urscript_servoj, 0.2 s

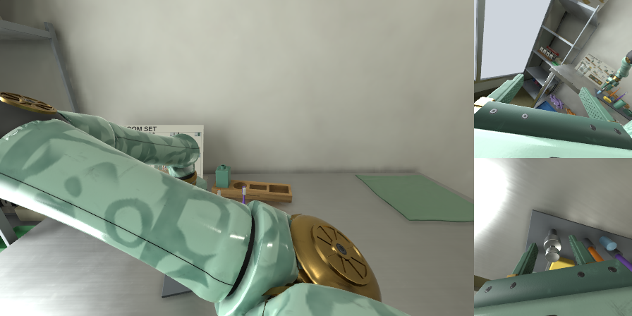R joints 128 -13 110 118 48 79 -85, 362 -466 72, -1 1 -100, -55 -84 0, 62. L joints -18 38 62 130 -83 78 -47, 364 381 193, 74 -66 -12, -62 -74 26, 110. Torso joints 273. Base. Head -75 23. Camera 117 -89 445, 24 -89 -38, -96 -26 0
servoj([2.2285, -0.2262, 1.9274, 2.0560, 0.8385, 1.3824, -1.4831]) # right
rq_move(111) # right
servoj([-0.3123, 0.6675, 1.0742, 2.2739, -1.4442, 1.3677, -0.8278]) # left
rq_move(0) # left
set_torso([0.273])
set_base([0.000, 0.000, 0.0000])
set_head([-1.3035, 0.3947])

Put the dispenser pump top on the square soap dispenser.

servoj([2.2301, -0.2262, 1.9262, 2.0570, 0.8361, 1.3828, -1.4838]) # right
rq_move(204) # right
